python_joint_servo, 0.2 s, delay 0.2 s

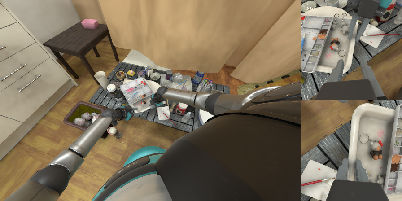R joints 21 37 -51 74 47 -48 -69, 401 -203 88, 26 18 -95, 96 6 27, 15. L joints 25 16 -60 73 58 -39 -41, 380 -94 143, 19 -65 -73, -96 -29 0, 35. Torso joints 13. Head -27 57. Camera 72 -31 748, 48 -24 -84, -45 -89 0
right.servo_j([0.362, 0.653, -0.885, 1.300, 0.820, -0.835, -1.197])
right.gripper.move(0.015)
left.servo_j([0.443, 0.274, -1.053, 1.278, 1.014, -0.677, -0.710])
left.gripper.move(0.035)
torso.move(0.013)
head.move(-0.468, 1.001)

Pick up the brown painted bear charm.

right.servo_j([0.232, 0.735, -0.880, 1.491, 0.724, -0.830, -1.062])
right.gripper.move(0.011)
left.servo_j([0.461, 0.181, -1.065, 1.099, 1.082, -0.609, -0.829])
